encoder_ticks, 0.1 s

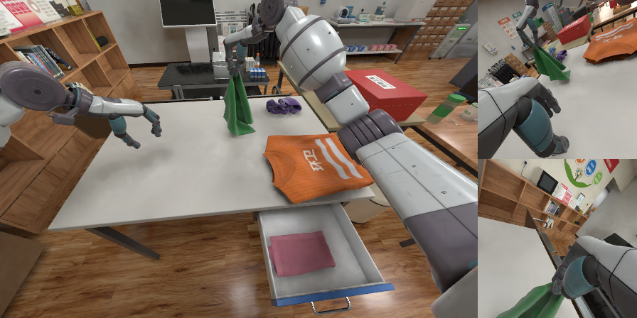R joints 99 23 -40 77 66 -75 -11, 930 -55 1097, 14 14 -98, 67 72 19, 0, tips 20 48 155, 25 65 155, 6 62 155. L joints 99 72 -65 118 89 -55 -3, 665 266 993, 5 -6 -100, -68 73 -8, 53, tips 22 -21 153, 30 -94 155, 6 -94 154. Torso joints 403. Base. Head -6 49. Camera 225 -8 1351, 66 -6 -75, -10 -100 0
3177,2312,1593,2924,2798,1193,1927,0,20,48,155,25,65,155,6,62,155,3169,2869,1308,3388,3060,1418,2009,53,22,-21,153,30,-94,155,6,-94,154,403,0,0,2048,1984,2603

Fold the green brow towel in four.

3183,2314,1583,2962,2769,1202,2005,0,24,81,141,29,44,146,7,52,150,3164,2884,1312,3385,3080,1422,1981,52,22,-21,153,30,-95,154,6,-94,154,403,0,0,2048,1984,2604
